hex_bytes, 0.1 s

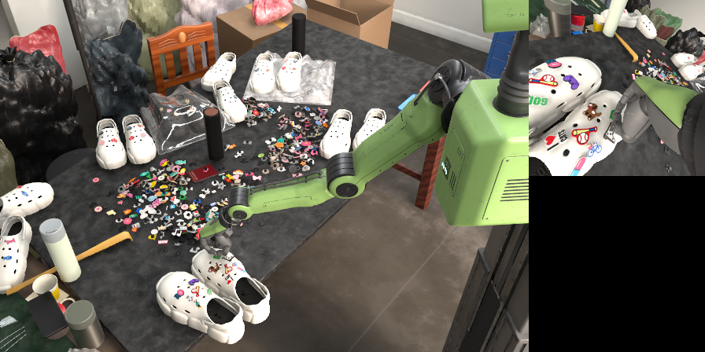R -165 1212 1013, 12 98 -14, -90 17 41, 0, tips 18 39 106, 19 51 108, 6 43 72, -10 40 64. Camera 1301, -2 67 74, 100 3 0

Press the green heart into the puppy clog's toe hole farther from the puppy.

7FE8028398017FE7F2FFF800800800800800800800800800800800800
